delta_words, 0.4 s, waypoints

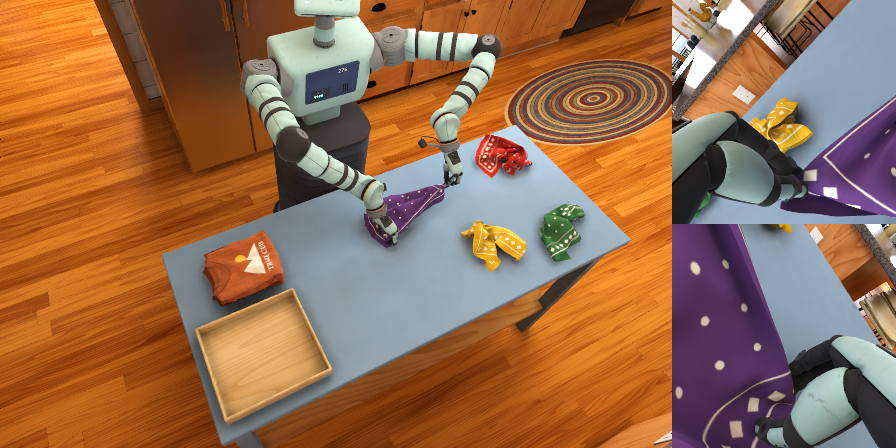R 199 1243 806, -6 100 6, 71 9 -70, 29, tips 13 20 104, 17 60 105, 3 62 105. L 403 1125 948, 1 100 0, -51 0 86, 0, tips 13 -32 106, 18 -43 106, 5 -43 106. Base. Camera 2098, 2 82 57, 100 -3 0

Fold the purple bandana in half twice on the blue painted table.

R right 2 down 2 near 3 close 5t500501500i501498500m500497500 L right 0t502474489i498515493m499509495 B500500500
